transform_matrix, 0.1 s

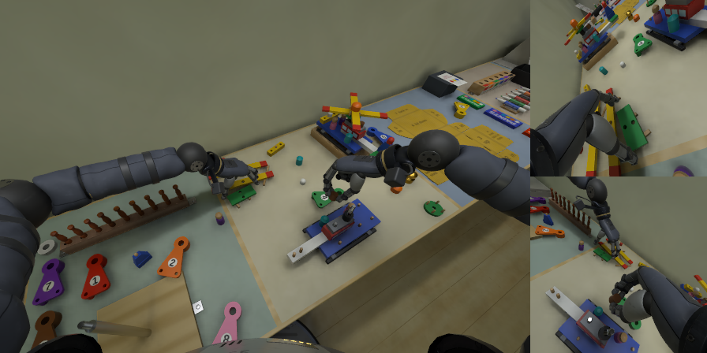R 430 -179 167, -17 17 -97, 71 71 0, 12, tips 15 34 124, 23 61 125, 6 60 125, -10 43 57, -22 41 52. L 533 81 47, 1 -1 -100, -54 84 -1, 96, tips 15 12 123, 24 -106 124, 6 -106 126, -10 -40 66, -21 -39 59. Base. Head 0 52. Camera 126 0 622, 62 0 -78, 0 -100 0
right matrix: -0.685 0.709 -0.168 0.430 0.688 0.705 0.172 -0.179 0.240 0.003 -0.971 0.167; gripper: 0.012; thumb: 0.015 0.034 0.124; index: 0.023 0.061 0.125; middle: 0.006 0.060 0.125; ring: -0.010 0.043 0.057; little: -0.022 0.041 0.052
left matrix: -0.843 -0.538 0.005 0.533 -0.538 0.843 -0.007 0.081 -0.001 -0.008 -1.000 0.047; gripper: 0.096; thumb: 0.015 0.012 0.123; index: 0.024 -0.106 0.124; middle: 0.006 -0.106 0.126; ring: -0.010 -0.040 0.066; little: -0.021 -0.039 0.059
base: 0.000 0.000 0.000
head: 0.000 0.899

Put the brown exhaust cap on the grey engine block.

right matrix: -0.824 0.525 -0.212 0.405 0.509 0.851 0.127 -0.184 0.247 -0.003 -0.969 0.163; gripper: 0.000; thumb: 0.016 0.040 0.122; index: 0.022 0.057 0.123; middle: 0.006 0.058 0.125; ring: -0.010 0.043 0.056; little: -0.021 0.041 0.052
left matrix: -0.842 -0.539 0.006 0.534 -0.539 0.842 -0.007 0.081 -0.001 -0.009 -1.000 0.046; gripper: 0.095; thumb: 0.015 0.013 0.123; middle: 0.006 -0.106 0.125
head: -0.002 0.896
